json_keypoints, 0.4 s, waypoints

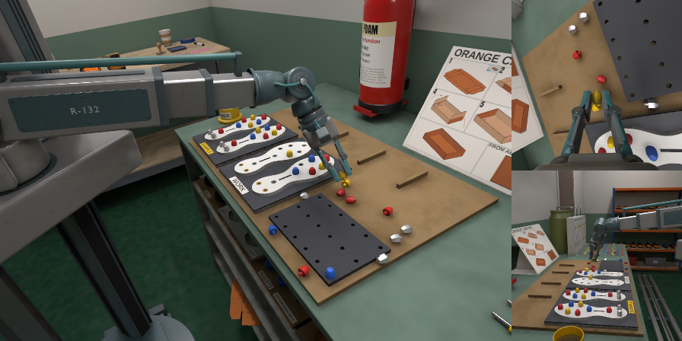R 564 423 88, 48 -5 -88, -74 -56 -37, 17. Base. Camera 740 -208 525, -46 70 -54, 87 47 -12
{"arm": {"points": [507.4, 428.3, 193.0, 578.3, 432.9, 94.5, 550.7, 412.1, 80.7]}, "base": [0.0, 0.0, 0.000]}

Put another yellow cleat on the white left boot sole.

{"arm": {"points": [473.9, 419.3, 203.3, 518.6, 453.0, 96.7, 500.8, 447.5, 89.4]}, "base": [0.3, -0.3, 0.000]}
